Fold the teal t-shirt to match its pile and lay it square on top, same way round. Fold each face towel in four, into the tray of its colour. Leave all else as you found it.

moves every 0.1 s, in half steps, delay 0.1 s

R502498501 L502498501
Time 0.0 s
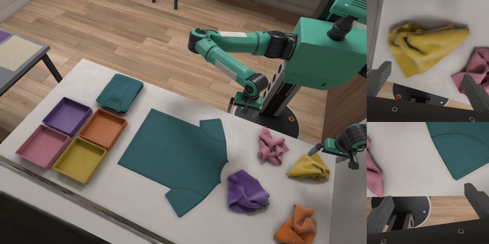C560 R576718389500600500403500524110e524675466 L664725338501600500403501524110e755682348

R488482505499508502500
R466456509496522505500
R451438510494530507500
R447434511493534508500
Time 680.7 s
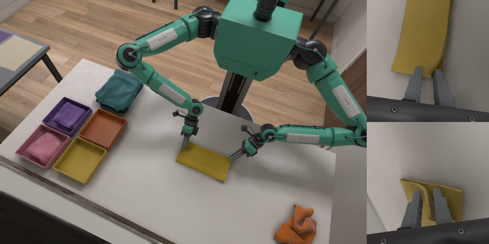C560 R510756362481576438531564570018e446667426 L567753346434568467531564570017e694696354

R504490514 L510486509
R506486521 L511486512
R506486521 L512486514
R507488519 L513486512
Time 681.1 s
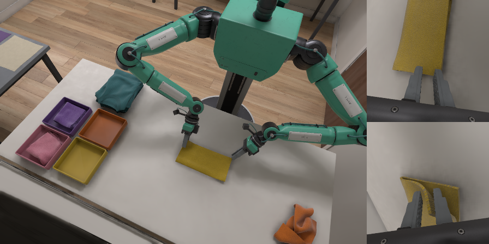C560 R511754365481576438531564570018e446666427 L570751348434568467531564570017e696695355

R508488521 L514486510
R508486523 L513484512
R509482526 L517480513
R509480528e502488499 L519478514
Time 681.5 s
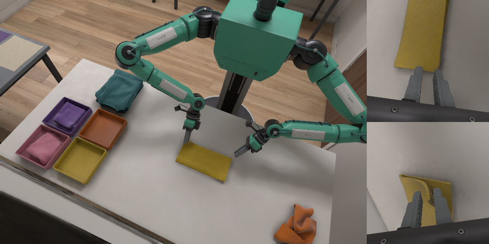C560 R512752369481576438531564570018e445665428 L572748350434568467531564570017e700692357

R510480528 L521478515
R510480528 L520480516
R510478528 L520480516
R511478518506494502503 L521476515503500497503
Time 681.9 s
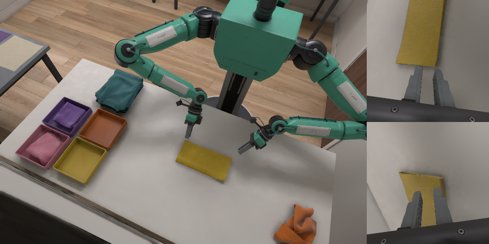C560 R515747374481576438531564570018e445663429 L577744352434568467531564570017e704690359

R513480500512484502500 L525474507507500492500
R515480486518474501503 L528474504510500486500
R516478482520472502500 L528476504511500484500
R518476482520472502503e513440491 L527474506513500485504
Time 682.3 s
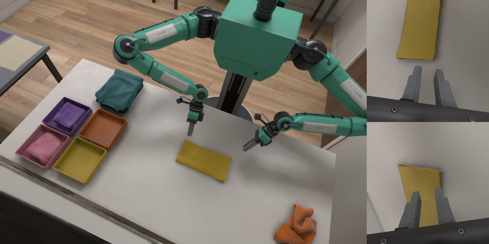C560 R517743374488582444520558579023e445654428 L582739354439574471535558573020e707683360

R518478482518472501500e515440490 L530474505513500485500
R517478484518470501503 L530472503510500486500
R515478484520470502500 L528474504510500486500
R515476484520472502500 L528474504513500485505
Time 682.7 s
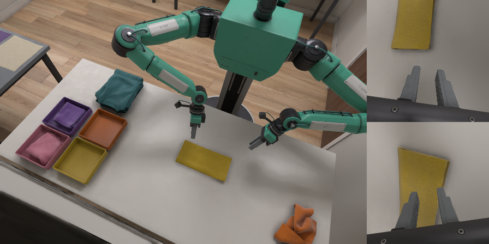C560 R521739370497589454501546589029e449642426 L588733354447582477541548578024e710676361

R515476484520472502500 L528472504513500485500
R515478486520472502505 L530472505513500485500
R515478486518472501500 L530472505511500484500
R515476486518472501500e525472485 L530474505511500484504
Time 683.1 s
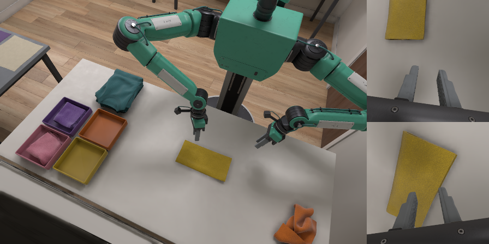C560 R524735366504595468482532593034e454634424 L595728355456589486545535582029e711671362

R513476485520472502500e524478484 L527474506513502485500
R520482481518470503503e526492474 L532476497510500486500
R528494475513468506500e532504464 L540480485506498487500
R536504471510468507500e541512452 L547484476503498488500
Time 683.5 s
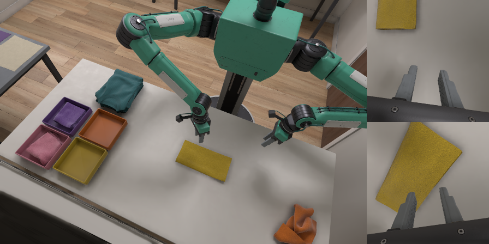C560 R528731362507598482462520590037e460631419 L601723354466594492548525584033e714668364

R538508470510468507500e543514452 L548488472503498488500
R538506470510468509500e545518453 L546488472502496488500
R536506469510470509500e547520454 L545488474502496488500
R536506469508470509503 L545486474501498490500
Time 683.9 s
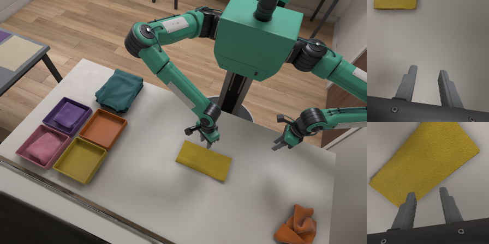C560 R536732355504599491440510580037e469634408 L612721348474596494548519586033e718666368

R536506471508470509500 L546486472501498490500
R536508471510468507500 L548486472503498488500
R536506469510468507500 L547486474503498488500
R536506469508468509500 L545486474502496488500
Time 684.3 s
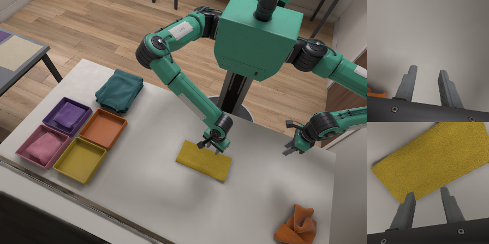C560 R544734348500600499424501564040e480639400 L622718342481598496548513587033e721665372

R536506469508470509500 L546486472502496488500
R528502477507476506503 L535488479502498492500
R512500489 L517494492501500496500
L502496501499500498500
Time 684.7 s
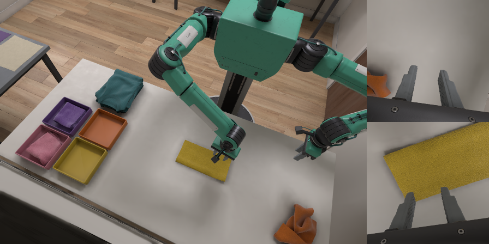C560 R550735342494600504413493548043e488642395 L630716336487599497547509588033e723664374

hold
hold
hold
R501498502
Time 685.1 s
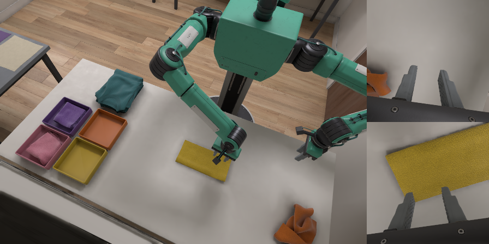C560 R550735342494600503413493548043e488642395 L630716336488599497548509588033e722664374

hold
L499498504
hold
hold
R514514496501494502500
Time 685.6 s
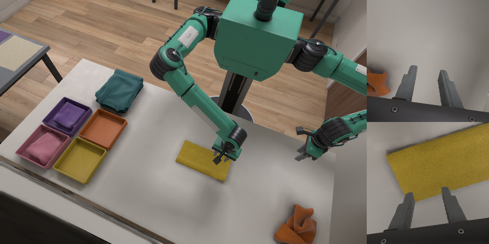C560 R550735342494600503413493548043e488642395 L630716337488599496547509588033e723664374

R526528489502490507500
R536536486504490507500
R534532485504490507500
R534532485502490507500e559528478
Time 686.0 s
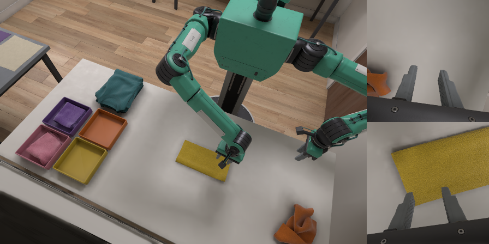C560 R557742338489599506410488542043e498648390 L630716336488599497547509588033e723664374

R531532486502490507500
R521530494501494504500
R506526500
R498522501
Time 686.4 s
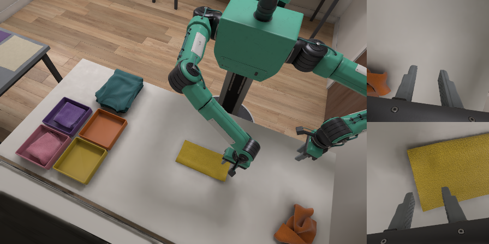C560 R562748336485599506409484537043e506653387 L630716336488599497547509588033e722664374

R498522501
R499524502
R499522502
R499512502
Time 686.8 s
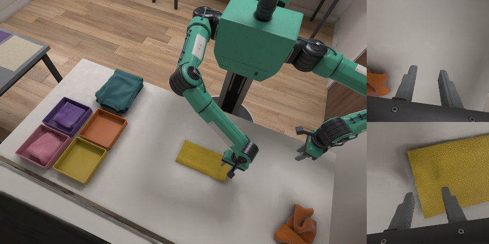C560 R561754336486599506409484538043e506656387 L630716337488599496547509588033e722664374

R499504504
hold
hold
hold
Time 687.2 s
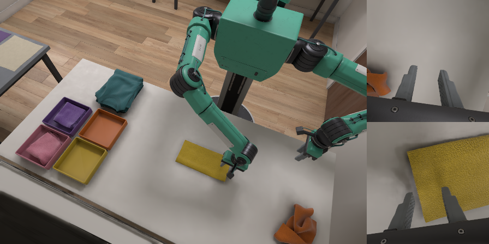C560 R561755336486599506409484538043e506657387 L630716337488599497547509588033e722664374

hold
R498496501
hold
hold
R499498502
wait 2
R499504502
R499512502
